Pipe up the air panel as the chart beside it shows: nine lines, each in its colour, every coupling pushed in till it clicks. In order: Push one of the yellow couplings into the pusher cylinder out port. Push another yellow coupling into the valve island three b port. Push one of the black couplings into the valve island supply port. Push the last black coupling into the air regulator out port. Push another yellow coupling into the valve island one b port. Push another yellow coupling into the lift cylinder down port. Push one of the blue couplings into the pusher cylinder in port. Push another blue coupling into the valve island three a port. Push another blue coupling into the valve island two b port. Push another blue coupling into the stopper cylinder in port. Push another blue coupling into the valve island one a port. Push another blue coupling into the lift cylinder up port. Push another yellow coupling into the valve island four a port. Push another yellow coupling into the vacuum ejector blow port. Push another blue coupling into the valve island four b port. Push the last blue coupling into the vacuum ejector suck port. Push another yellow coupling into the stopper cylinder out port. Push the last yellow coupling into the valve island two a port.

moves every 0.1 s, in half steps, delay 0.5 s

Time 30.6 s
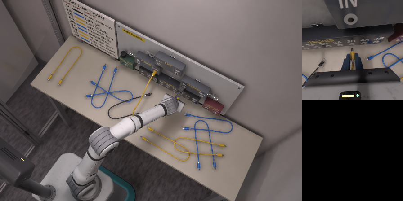C567 R547890417528582550587500451013e463808335

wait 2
R501502502
R505500507500498500500
R506500508
R506500508
R504500509
R505500511
R505502511
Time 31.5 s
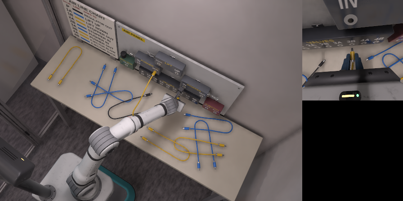C567 R547890417528582550587500451013e463808335

R505502511
R505502511
R506502513
R507502514
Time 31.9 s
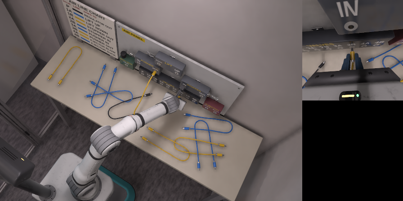C567 R549890419528582550588500452013e465809336

R507502514
R510502518
R509502520
R509502520
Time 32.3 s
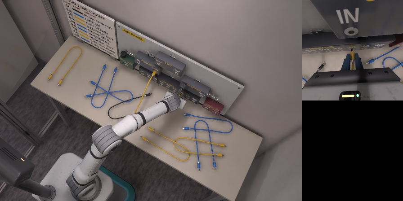C567 R550890421528582550588500452013e466810337

hold
R504500509
R502500506
R502500503
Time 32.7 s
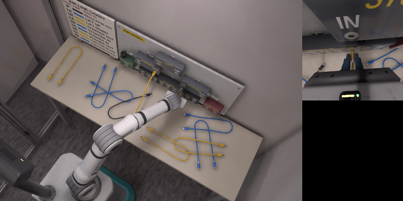C567 R550890422527583549588500452013e467810338

hold
hold
R500502500500500500500
hold
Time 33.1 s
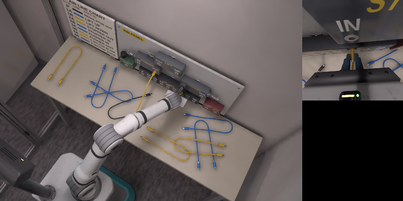C567 R551890423527583549588500452013e467811339

hold
hold
R500502500500500500515
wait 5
R499500498
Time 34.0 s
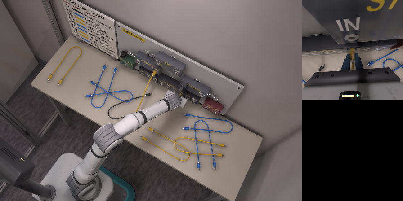C567 R551890423527582549588500452013e467810339

R493488490502500499500
R487470477
R475442464502506499500
R464420459500514500500
R457400459500522500500
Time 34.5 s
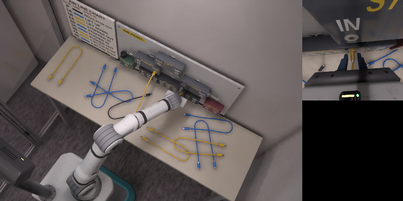C567 R551890423527582549588500452028e467811339

R458390464498528501500
R457386466498532501500
R457386466498532501500
R456384465500530500500
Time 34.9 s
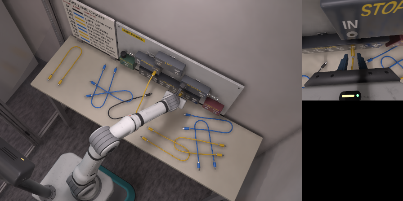C567 R548883418529582550587500450028e462807334

R457388466500530500500
R457412469500534500500
R457448474498536501500
R468520488498532501500
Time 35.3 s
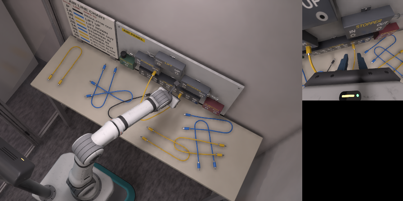C567 R538860410538582543575500434028e448801324

R481590504500526500500
R489628515500522500500
R488632518500522500500
R489630520500522500500
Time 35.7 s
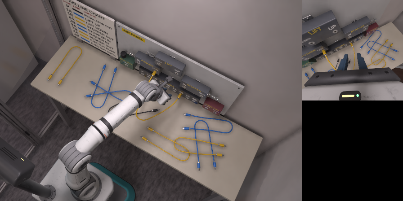C567 R529837403547582533558500418028e438798316

R490628521500522500500
R492628523500522500500
R492628523500520500500
R494624519500518500500
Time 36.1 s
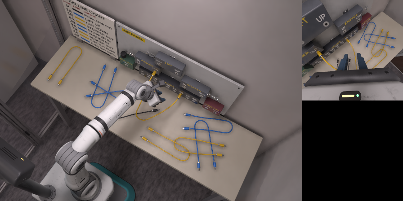C567 R524850402552582523539500408028e436798316

R494614516500516500500
R496590508500510500500
R498562504
R499532498
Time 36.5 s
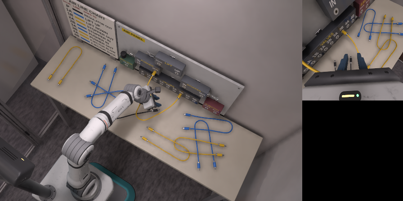C567 R522878407556582513524500403028e441800326

R500512500
hold
hold
hold
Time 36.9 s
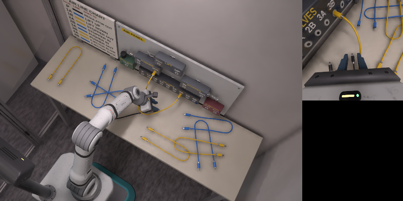C567 R521903411557582507512499401028e448805340

hold
R497522499501496497500
R496542501501490494500
R496552501501492494500
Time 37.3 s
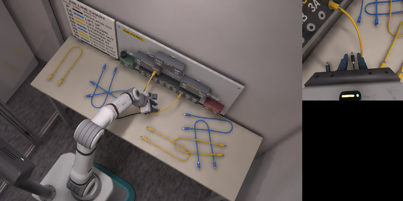C567 R520905411557582507512500401028e449805341

R497546499501496497500
R497530499
R499512498
hold
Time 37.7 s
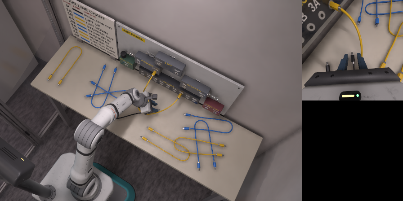C567 R520907411557581508513500401028e449806341

hold
R500504500
hold
hold
